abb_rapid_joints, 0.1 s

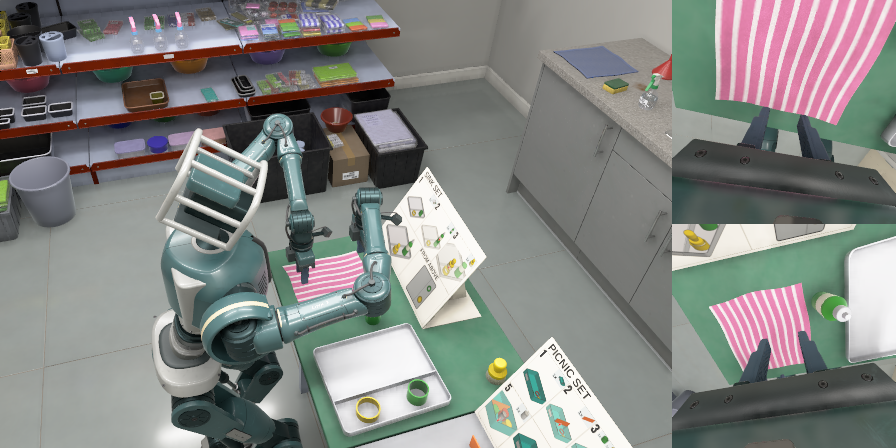R joints 98 5 -84 79 -83 98 -105, 450 49 181, 0 0 -100, 1 -100 0, 40. L joints 117 35 -119 137 -84 65 -83, 284 114 82, 0 -1 -100, 2 -100 1, 40. Torso joints 346. Base. Camera -42 -1071 1390, 25 70 -67, 95 -31 3
T_ROB_R: MoveAbsJ [98.2,4.6,-84.4,79.3,-83.0,97.7,-104.8], vmax, fine, tool0;
T_ROB_R: g_MoveTo 39.7;
T_ROB_L: MoveAbsJ [116.8,34.5,-118.9,137.4,-84.1,65.2,-82.6], vmax, fine, tool0;
T_ROB_L: g_MoveTo 39.9;
Set_torso [346.3];
Set_base [0.0,0.0,0.0];

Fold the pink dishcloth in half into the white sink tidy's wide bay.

T_ROB_R: MoveAbsJ [96.7,-4.1,-86.1,66.6,-85.4,95.4,-109.2], vmax, fine, tool0;
T_ROB_L: MoveAbsJ [116.8,34.6,-118.8,137.4,-84.0,65.2,-82.7], vmax, fine, tool0;
Set_base [-0.1,0.1,0.0];
